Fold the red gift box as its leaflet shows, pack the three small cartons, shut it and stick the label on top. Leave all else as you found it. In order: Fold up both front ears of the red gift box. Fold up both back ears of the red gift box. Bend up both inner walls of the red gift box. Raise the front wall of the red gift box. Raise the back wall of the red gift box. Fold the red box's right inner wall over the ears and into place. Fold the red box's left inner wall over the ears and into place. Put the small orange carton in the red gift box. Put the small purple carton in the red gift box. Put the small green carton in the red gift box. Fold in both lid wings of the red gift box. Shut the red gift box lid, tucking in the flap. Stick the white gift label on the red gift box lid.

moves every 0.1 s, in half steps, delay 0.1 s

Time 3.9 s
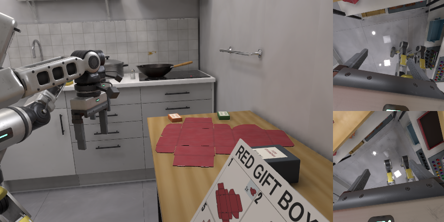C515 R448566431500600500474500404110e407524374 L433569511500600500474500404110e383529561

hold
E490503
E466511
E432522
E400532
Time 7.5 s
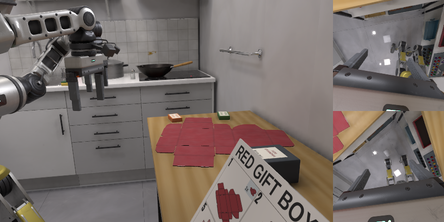C515 R448540431500600500474500404110e407498374 L433543511500600500474500404110e383503561

B500500513
B500500522
R501500502 B500500531
B500500539
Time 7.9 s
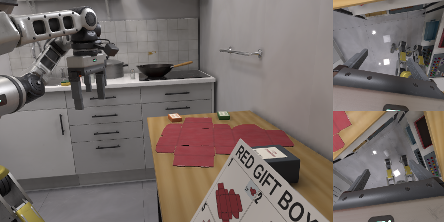C515 R448540434500600500476500403110e409498376 L432543513500600500476500403110e379503562

L499500502 B500500547
B500500555
B500500562
R500500502 B500500567
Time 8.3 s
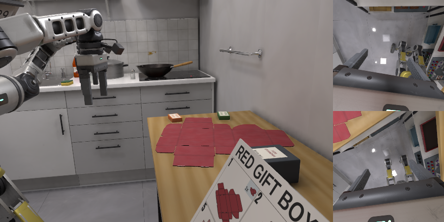C515 R449540449500600500490500400110e418498385 L421543525500600500491500400110e362503565

B500500572
B500500576
B499500580
L498500500 B499500582
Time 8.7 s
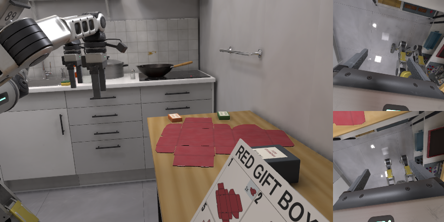C515 R446540468500600500509500400110e429498401 L405543537500600500509500400110e337503565

R498498500 B500500582
B500500582
B500500581
B500500579
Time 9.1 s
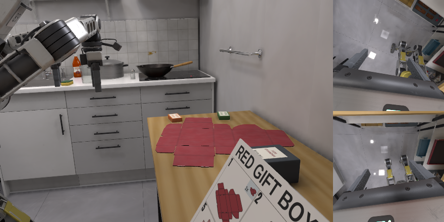C515 R436540493500600500536500407110e437498422 L377543549500600500536500407110e307503559

R500500500 B500500576
B500500572
B500500567
B500500561
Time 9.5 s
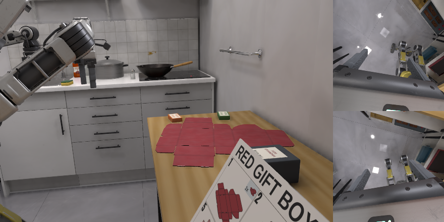C515 R423540512500600500556500417110e440498443 L352543553500600500556500417110e282503547

B500500554
B500500547
R501500498 L502500501 B500500539
B500500530
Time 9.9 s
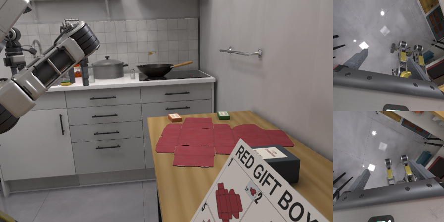C515 R411540524500600500569500428110e439498459 L334543552500600500569500428110e266503534

L503498500 B500500521
B500500512
R501500499
B507500502
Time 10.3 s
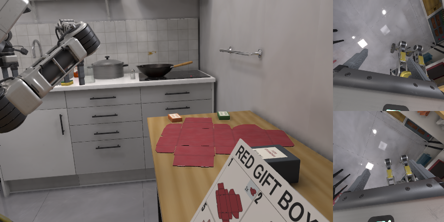C515 R405540528500600500574500433110e438498465 L327543551500600500574500433110e261503529

B517500504
L503502503 B528500507
B537500509
B545501511
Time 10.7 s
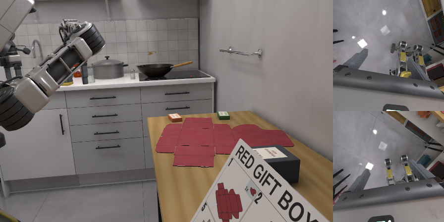C515 R408540533500600500575500433110e442498470 L330543555500600500575500434110e264503532

B552501513
B558501515
B563501516
B567501516
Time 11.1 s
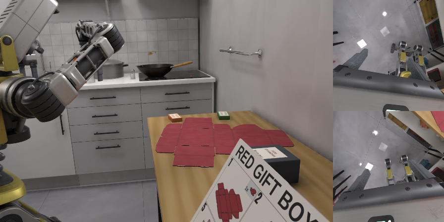C515 R419540552500600500577500436110e455498490 L341543571500600500577500436110e275503545

B569501517
B570501517
B568501517
B565501516
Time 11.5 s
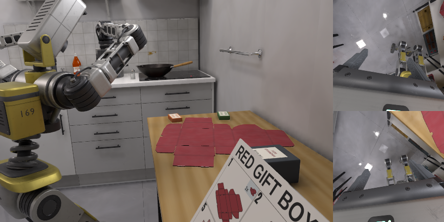C515 R433540577500600500580500440110e472498518 L354543593500600500580500440110e289503564

R500500500 B562501515
B557501514
B550500513
B542500511
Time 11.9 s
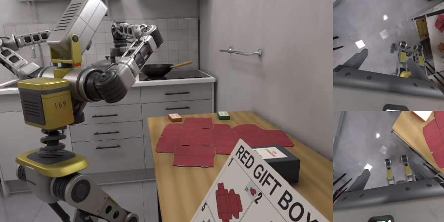C515 R445540602500600500583500444110e486498544 L365543614500600500583500444110e302503581

B533500508
B524500505
B514500503
hold
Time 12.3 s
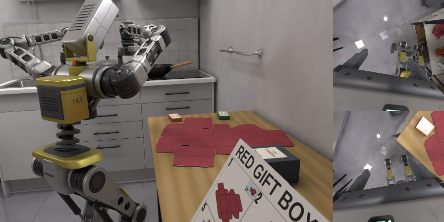C515 R451540616500600500584500446110e494498559 L370543625500600500584500446110e308503591

B500500494
B500500485
B501500475
B502500465
